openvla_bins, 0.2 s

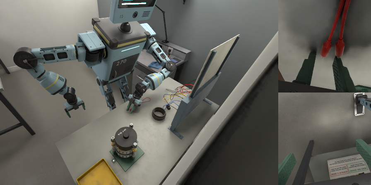R -504 159 1035, -8 73 67, 71 -43 55, 110. L -78 147 1030, -44 87 20, 75 48 -45, 32. Base. Camera 1563, 9 -75 -66

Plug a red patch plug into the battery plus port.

128 128 128 128 128 128 255 128 128 128 128 128 128 43 128 128 128
